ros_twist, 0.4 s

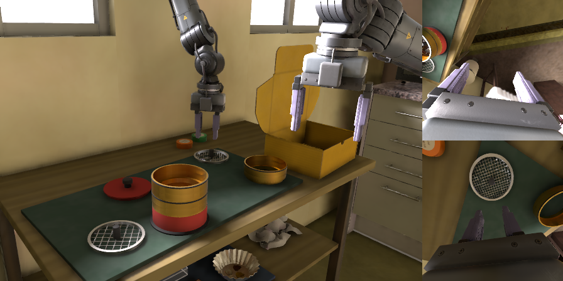R 94 -409 104, 7 2 -100, -29 96 0, 41. L 391 -29 265, 0 0 -100, 0 100 0, 94. Camera 1025 59 444, -85 -41 -33, -45 89 3

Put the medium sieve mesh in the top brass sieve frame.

right_twist: {linear: {x: -0.110, y: -0.014, z: -0.052}, angular: {x: 0.01, y: -0.01, z: 0.03}}
right_gripper: {position: 0.041}
left_twist: {linear: {x: 0.000, y: 0.000, z: 0.000}, angular: {x: 0.00, y: 0.00, z: 0.00}}
left_gripper: {position: 0.094}
